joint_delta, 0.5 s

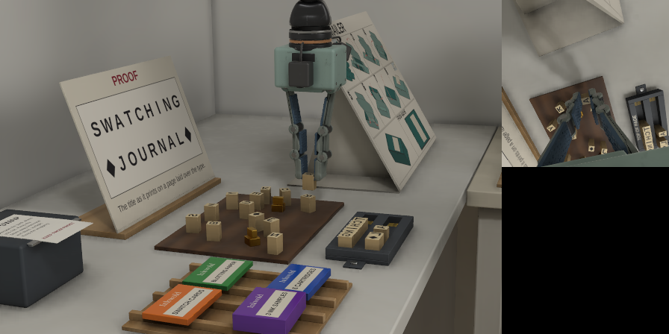R joints 23 35 32 107 -26 45 -72, 505 20 67, 1 0 -100, -100 -9 -1, 17. Torso joints 317. Camera -37 1144 377, 49 -84 -24, -87 -49 -3

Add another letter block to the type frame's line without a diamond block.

R476405536627532464552494
